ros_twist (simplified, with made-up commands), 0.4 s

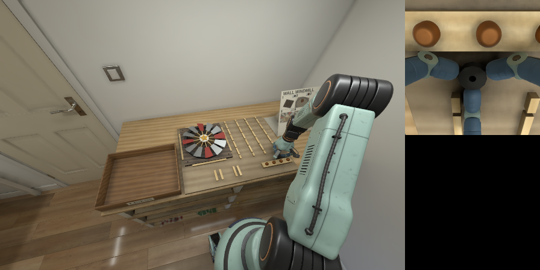R 374 -344 851, -8 -1 -100, 50 87 -5, 26, tips 0 -23 133, 20 12 132, -15 9 133. Base. Head -12 50. Camera 44 194 1561, 63 -13 -77, -21 -98 0

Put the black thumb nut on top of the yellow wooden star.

twist: {linear: {x: 0.000, y: 0.000, z: 0.000}, angular: {x: 0.00, y: 0.00, z: 0.00}}
gripper: {position: 0.022}
thumb: {thumb_x: 0.000, thumb_y: 0.000, thumb_z: 0.000}
index: {index_x: 0.000, index_y: 0.000, index_z: 0.000}
middle: {middle_x: 0.010, middle_y: -0.007, middle_z: -0.001}
cmd_vel: {linear: {x: 0.000, y: 0.000}, angular: {z: 0.000}}
head: {pan: 0.00, tilt: 0.00}
